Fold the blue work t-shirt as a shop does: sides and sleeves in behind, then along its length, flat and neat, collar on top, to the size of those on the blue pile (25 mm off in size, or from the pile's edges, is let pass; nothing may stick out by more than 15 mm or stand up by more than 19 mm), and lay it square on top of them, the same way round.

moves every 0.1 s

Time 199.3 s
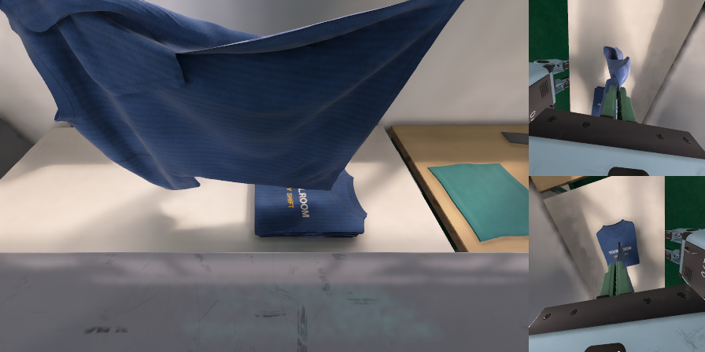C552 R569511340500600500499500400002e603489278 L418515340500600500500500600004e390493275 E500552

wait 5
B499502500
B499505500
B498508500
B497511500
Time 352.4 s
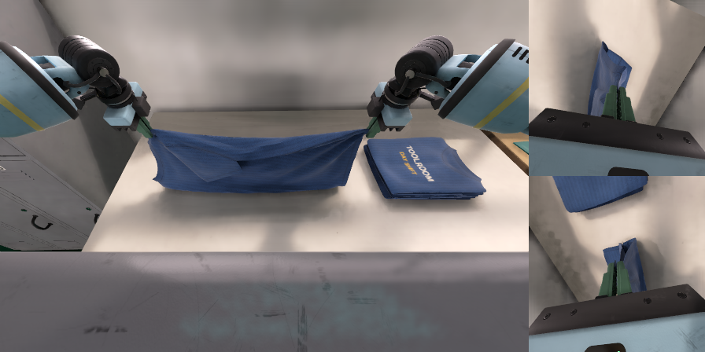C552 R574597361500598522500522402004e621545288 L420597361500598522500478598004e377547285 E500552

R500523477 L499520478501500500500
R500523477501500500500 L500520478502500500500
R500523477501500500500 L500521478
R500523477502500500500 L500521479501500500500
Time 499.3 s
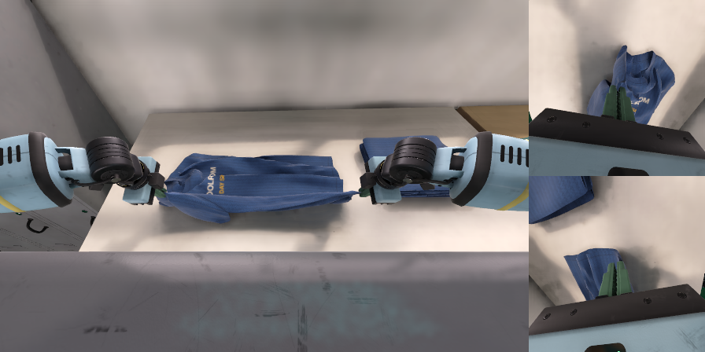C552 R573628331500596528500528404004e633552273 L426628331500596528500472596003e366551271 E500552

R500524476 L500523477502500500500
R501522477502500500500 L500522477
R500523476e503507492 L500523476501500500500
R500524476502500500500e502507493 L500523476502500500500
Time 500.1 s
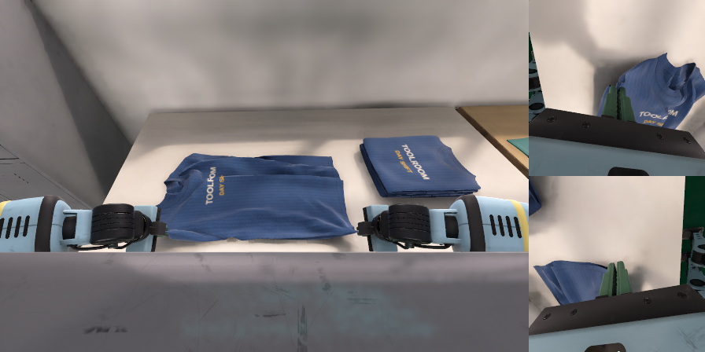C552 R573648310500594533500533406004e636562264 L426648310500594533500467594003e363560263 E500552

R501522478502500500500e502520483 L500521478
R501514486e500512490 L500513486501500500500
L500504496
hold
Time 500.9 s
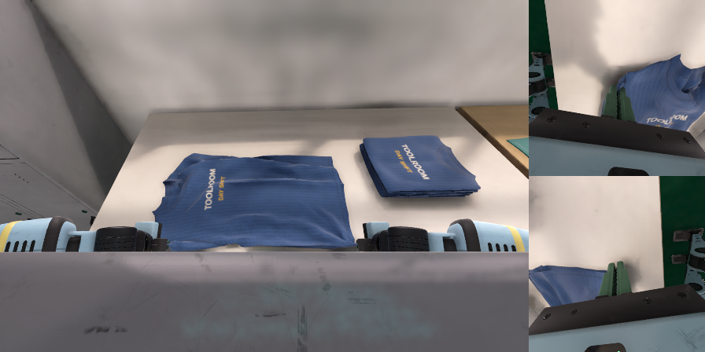C552 R573654304500594534500534406004e637567259 L426654304500594534500466594005e363563261 E500552

R499500500500501500522 L499500500500500500523
R500500500
L500500500
hold
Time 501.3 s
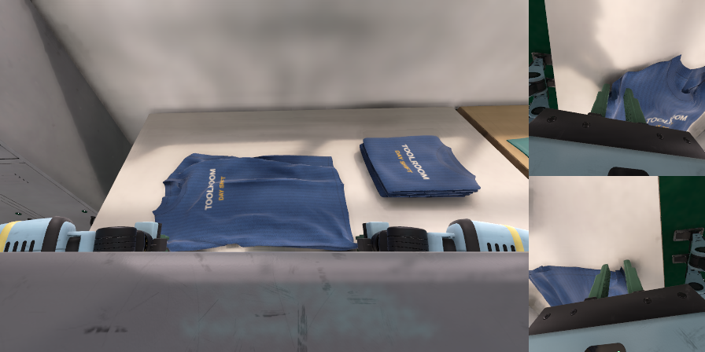C552 R573654303500594534499534406026e637567259 L426654303500594534500466594026e363563261 E500552

R501499501499500500505 L500499500500500500505
R502495502498500500500 L498494501499500500500
R503490503497500500505 L497488501497500500505
R504487503497500500500 L497485501496500500500
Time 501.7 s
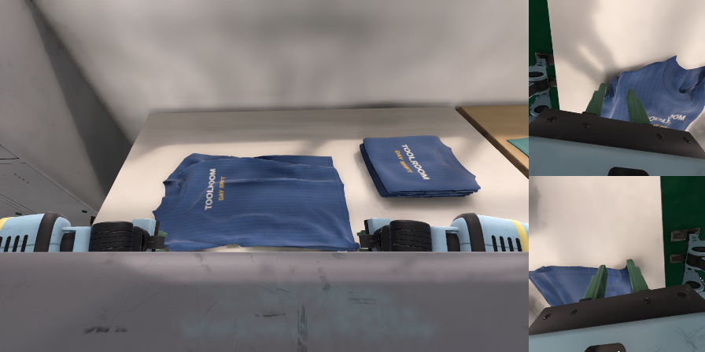C552 R573652304500595532500532405036e637566259 L425651304500595532500468595036e362561260 E500552

R504486504496500500504 L496484502496500500503
R503482511494500500500 L491482509494500500500
R500478519492500500500 L486479517492500500503
R499476522491500500500 L484477521491500500500
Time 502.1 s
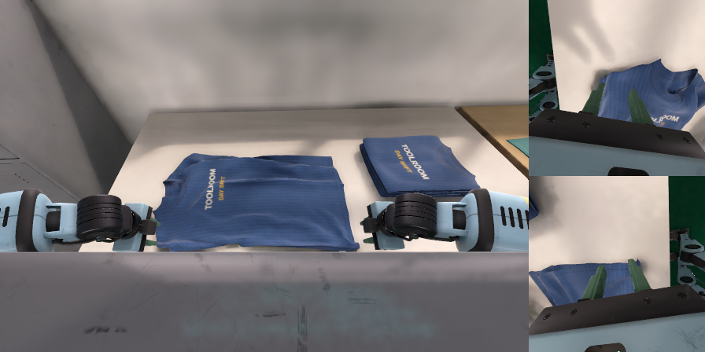C552 R574643310500597522500522403040e637562262 L421642309500597523500477597042e361556259 E500552

R499477522491500500500 L484479521490500500500
R498482521491500500500 L486485521491500500500
R496489520491500500503 L487492522492500500500e506492515
R495492520492500500500 L488496523492500500500
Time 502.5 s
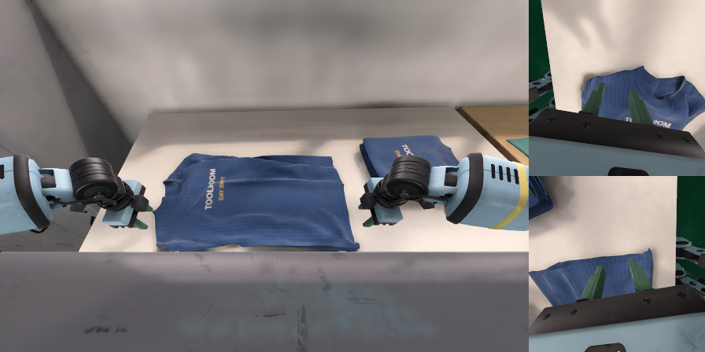C552 R573636319500600509500509400043e634560270 L414636318500600510500490600042e362552263 E500552

R496493518493500500500 L489496522492500500500
R498495511495500500500 L493498513
hold
R500500500 L500499500500500500500
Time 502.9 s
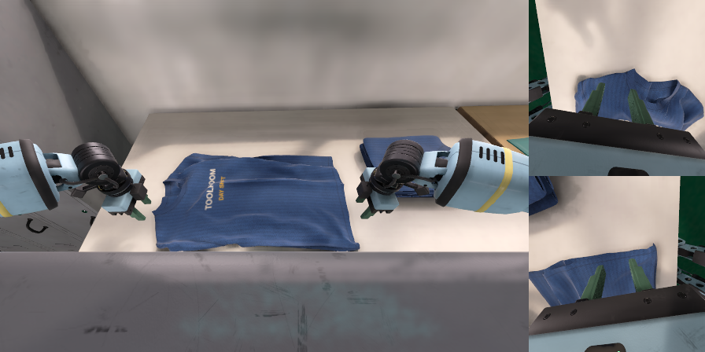C552 R573635323500600503500503400043e631560275 L412636323500600504500496600042e364551267 E500552

hold
hold
hold
hold
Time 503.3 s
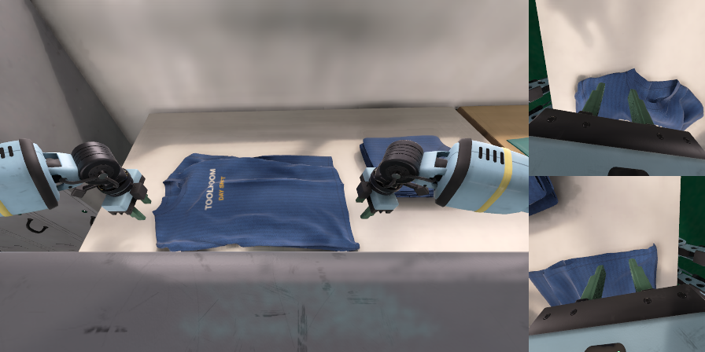C552 R572635323500600503500503400043e631560275 L412635323500600504500496600042e364551267 E500552

R496509501 L502509497
R492519504500499500500e491506510 L505518494499500499500
R490523505499499500500 L506523493498500499500
R489521506499499500500 L506521494498499500500
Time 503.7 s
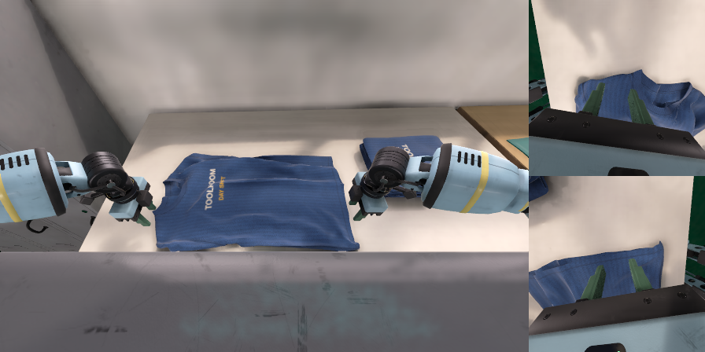C552 R570641325500600503500503400043e628562278 L414642321500600502500498600042e365553269 E500552

R490522504498499500500 L506521494
R491521504 L506520494499499500500
R495518503 L504518496
R498514501 L501514499
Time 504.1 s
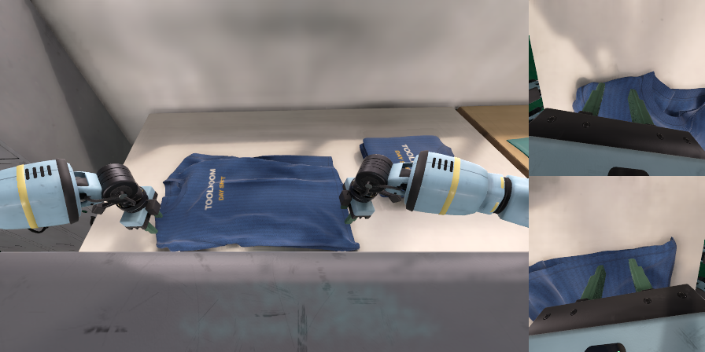C552 R566651326500600501501501400043e623567281 L416651319500600500498500600042e367557271 E500552

R500512500500500500500 L499512500
R500512499 L500511500
R500511500 L500510500
R500508501 L500508500
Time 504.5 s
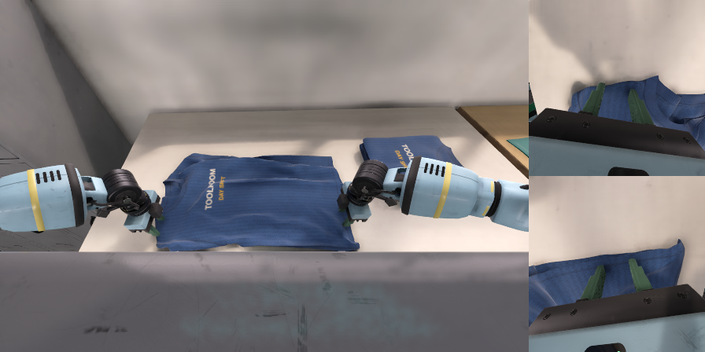C552 R566656326500600500501500400043e622570282 L416655319500600500499500600042e368560272 E500552

R500504500 L500505500
R500502499500500500497
R500500500500500500509
R500500500
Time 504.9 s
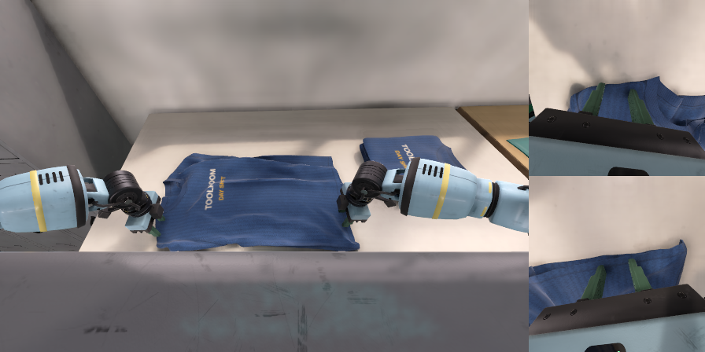C552 R566656326500600501501501400041e621570282 L416656319500600500499500600042e369560272 E500552

hold
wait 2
R500501500 L500501500
R500502500 L500502500
R500502500 L500503500
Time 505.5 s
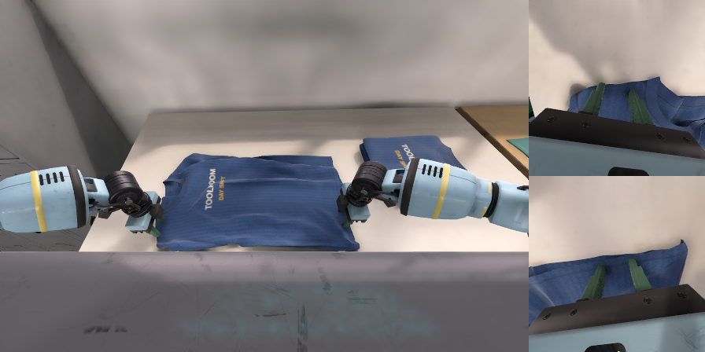C552 R566656326500600501501501400042e621570282 L416657319500600501499499600042e369560272 E500552

R500502500 L500504500
R500503500
hold
R500503500500500500494 L500503500499500500492
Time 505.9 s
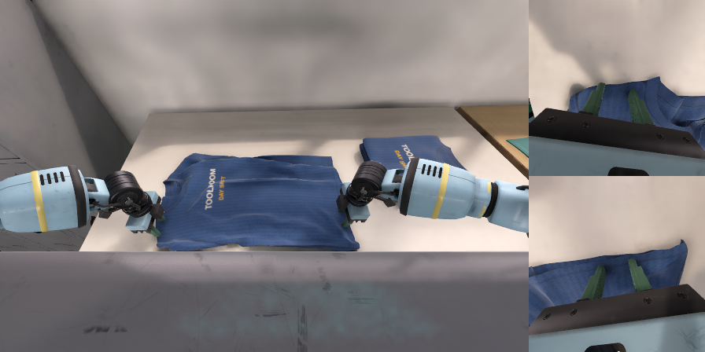C552 R566657327500600500501500400040e621570282 L416657319501600501499499600041e369560273 E500552

hold
hold
R500502500 L500503499500500500503
R500502500500500500495 L500503499500500500497
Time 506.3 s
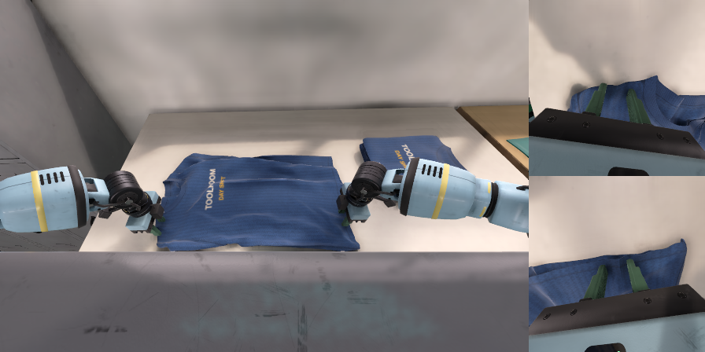C552 R566656326500600500501500400031e621570282 L416657319501600501499499600036e369560273 E500552

hold
hold
hold
R501502500500500500495 L499502500499500501494
L499503500
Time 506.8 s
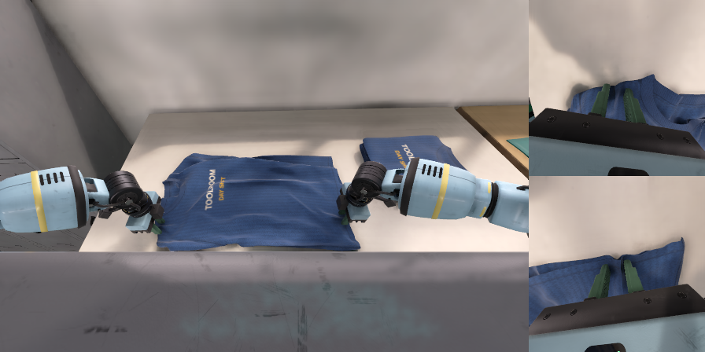C552 R566656326500600500501500400026e621570282 L416657319500600500499500600026e369560273 E500552

R500503500
L499503499500500500500
R501503500500500500495 L499503500500500500495
hold
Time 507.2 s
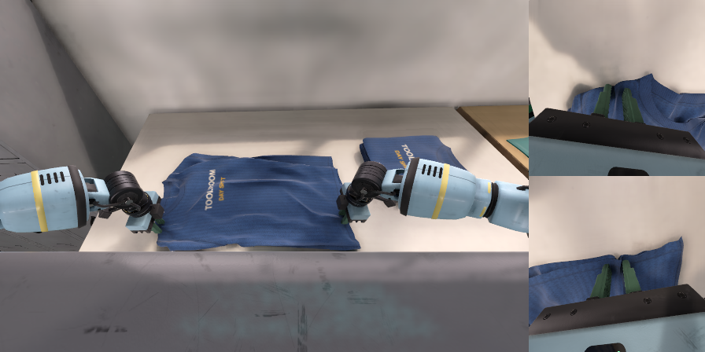C552 R566657326500600500501500400022e621570282 L416657319500600501499500600021e369560273 E500552

hold
hold
R500502500500500499495 L500504500500500500495
R500503500
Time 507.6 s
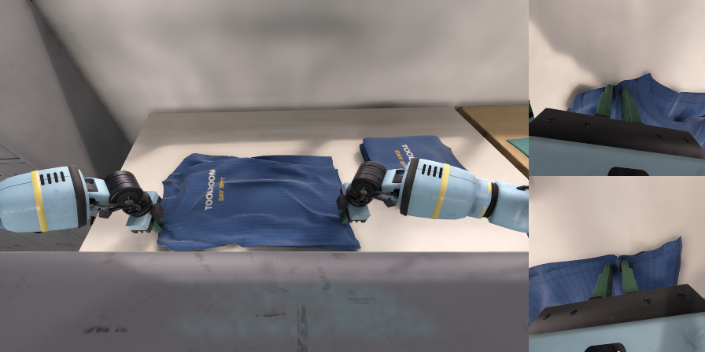C552 R566656326500600501502501400017e621570282 L416657319501600501499499600016e369561273 E500552

L500503499
hold
R500503500500500500495 L499503499499500500495
hold
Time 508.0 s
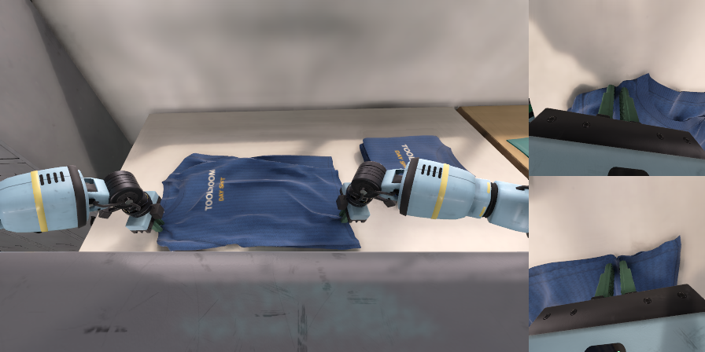C552 R566657326500600501502501400012e621570282 L416657319501600500499500600011e369560273 E500552

hold
hold
R501502500500500500496 L500504499500500501497
L499504499500500501497
R500503500 L499503499
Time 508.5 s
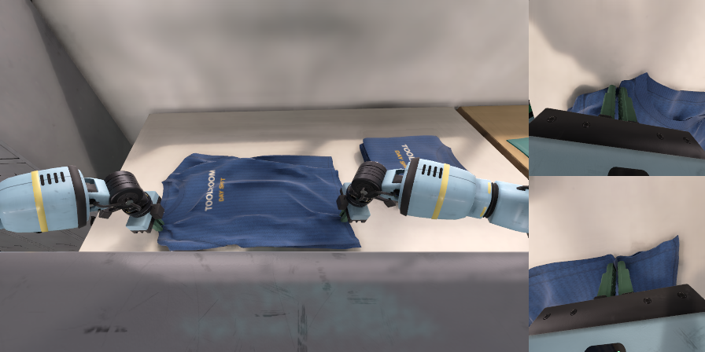C552 R566656326500600501502501400007e621570282 L416657319500600501499499600007e369561273 E500552

R500503500 L499503499499500500500
hold
hold
R500503500500500500495 L500504499499500500495
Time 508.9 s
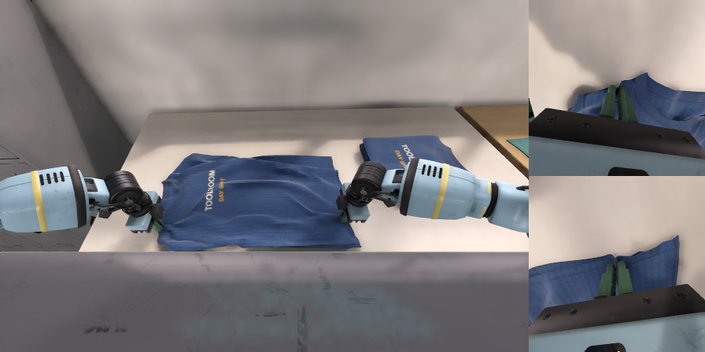C552 R566656326500600501502501400007e621570282 L416657319501600501499499600007e369560273 E500552

hold
hold
hold
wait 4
R501494499500499500500 L500494499501499501500
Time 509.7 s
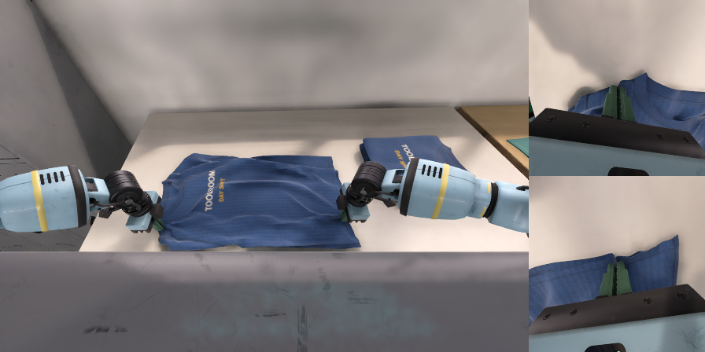C552 R566656326500600501501501400003e621570282 L416657319501600500499500600004e369561273 E500552

R501484499 L500484498502498502500
R501477500502499501500 L501477499
R501477499502499500500 L501477499502499500500
R501478499502499500500 L501478499502499500500
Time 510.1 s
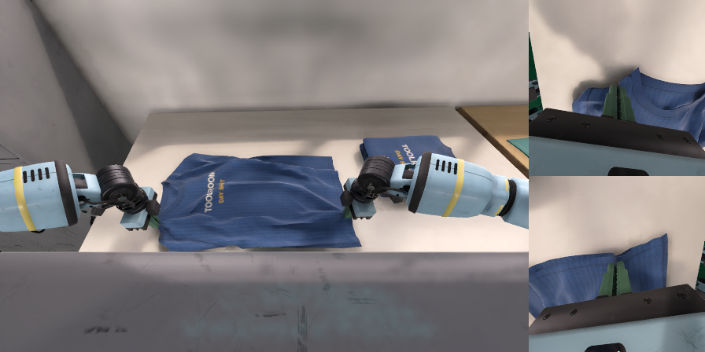C552 R566648326500600503503503400003e624567280 L416648318499600503497497600004e366557270 E500552

R501478499502499500500 L501477499502500500500
R501474499 L501473500
R501470500 L500470501501500500500
R500469500500500500500 L500469501
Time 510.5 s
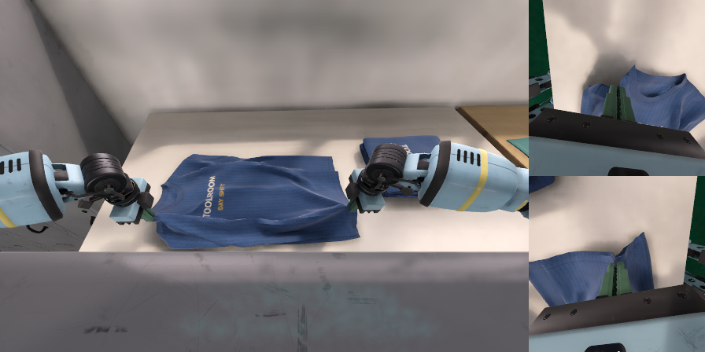C552 R567637326500600505504505400003e627562279 L417637319499600506496494600004e364553266 E500552

R500469499e505484499 L500469501
R501468499500500500500 L500469502
R501468500 L500468502
R501469500500500500500 L500469501500500500500
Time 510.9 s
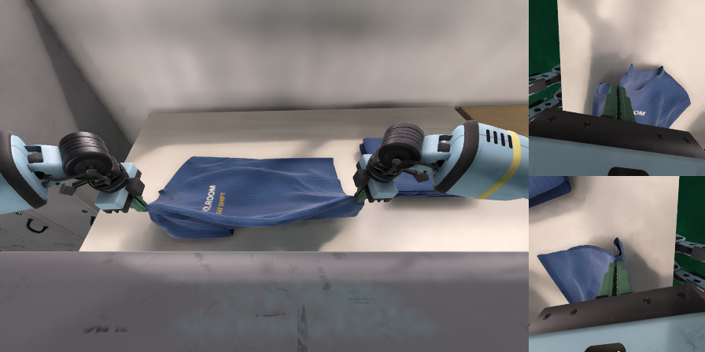C552 R567623326500600506504506400003e629556278 L417623319499600506496494600004e362549264 E500552

R500469500 L500469502501500500500e498487497
R500468500 L500469502
R500468500 L500468502
R500468500 L500468501
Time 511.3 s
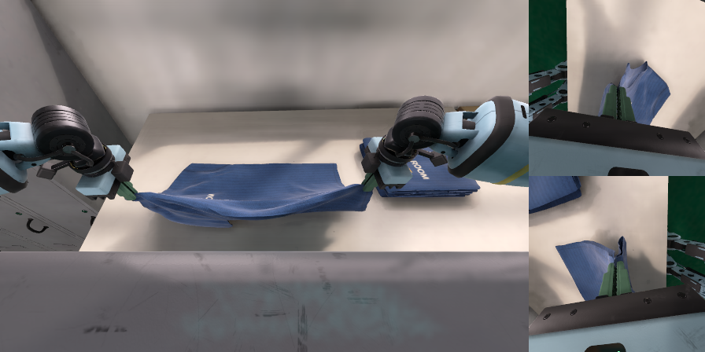C552 R567610326500600506504506400003e630551278 L417611320499600507496493600004e361544263 E500552

R500467501 L500467501
R501466501 L499466501499500500500
R501466501e499484503 L499466502
R500466502499500500500 L500466502499500500500
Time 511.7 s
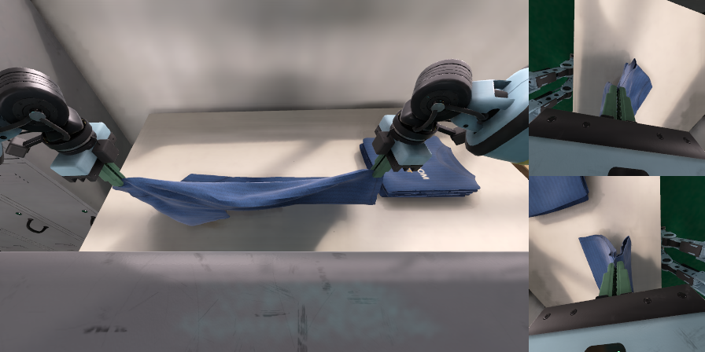C552 R567594326500600506504506400003e630545278 L416594321500600506496494600004e361540262 E500552

R500466502 L500466501
R500465502499500500500 L500465501499500500500e503486503
R500466501 L500466501
R500466501499499500500 L499466502499500500500
